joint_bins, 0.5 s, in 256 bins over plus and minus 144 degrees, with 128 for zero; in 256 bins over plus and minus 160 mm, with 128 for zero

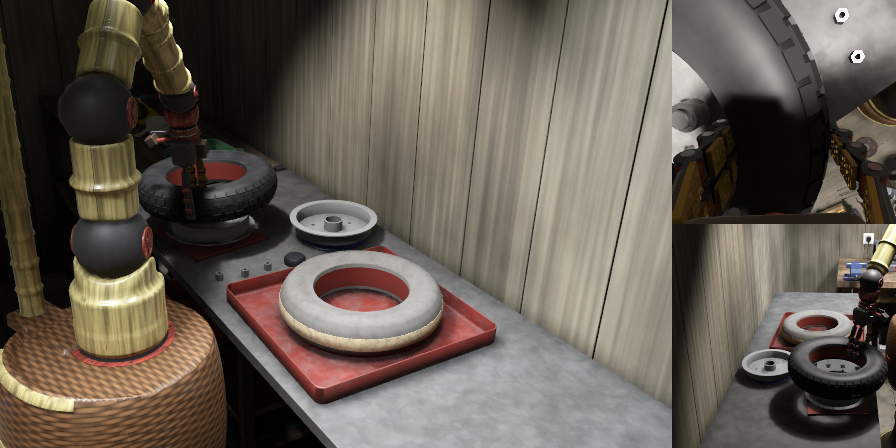R joints -36 0 33 101 -5 39 94, 463 291 150, 11 1 -99, -81 -57 -10, 75. Torso joints 250. Base. Camera -600 -960 849, 72 55 -42, 62 -78 3

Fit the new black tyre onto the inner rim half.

128 129 129 128 128 127 128 126 128 128 128 128
